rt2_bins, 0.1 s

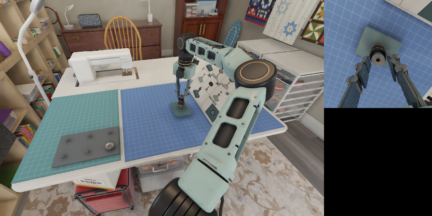R 454 -404 125, 0 -2 -100, -96 -30 0, 37. Base. Camera -13 85 614, 60 -45 -66, -60 -80 0

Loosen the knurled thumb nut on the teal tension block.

0 128 128 128 128 128 87 187 128 128 128
